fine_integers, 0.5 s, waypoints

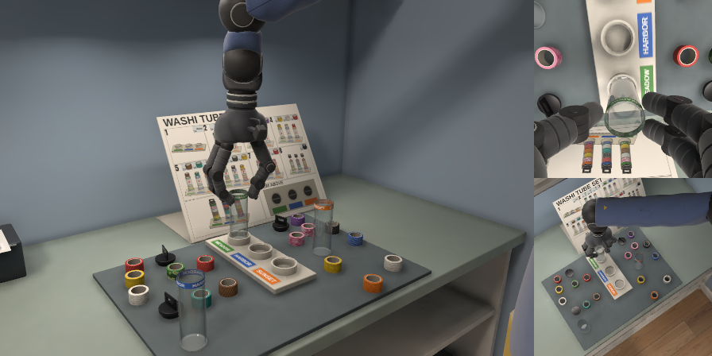R 903 -72 135, 3 2 -100, 0 100 2, 39, tips 0 -31 176, 15 28 178, -15 31 179. Base. Camera 80 304 442, 84 -45 -29, -47 -88 1
90276,-7213,13476,-3,31139,334,3858,0,-3150,17631,1517,2813,17767,-1517,3104,17850,0,0,0

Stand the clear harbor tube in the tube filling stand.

87998,-6586,13497,-659,31114,337,5219,0,-3792,17628,1517,3600,17765,-1517,3696,17846,-3,5,0
